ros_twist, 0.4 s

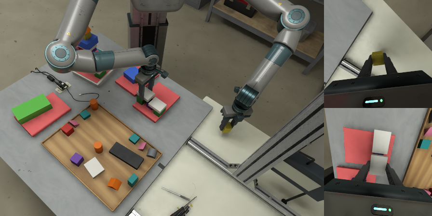R 393 -95 97, 0 -1 -100, 64 -77 0, 57. L 632 272 66, 1 0 -100, 5 100 0, 38. Base. Camera 1087 -263 1015, -53 21 -82, 21 97 11

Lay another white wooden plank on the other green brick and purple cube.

right_twist: {linear: {x: 0.000, y: -0.001, z: -0.040}, angular: {x: 0.00, y: -0.01, z: 0.00}}
right_gripper: {position: 0.047}
left_twist: {linear: {x: 0.000, y: 0.000, z: 0.000}, angular: {x: 0.00, y: 0.00, z: 0.00}}
left_gripper: {position: 0.000}
cmd_vel: {linear: {x: 0.000, y: 0.000}, angular: {z: 0.000}}
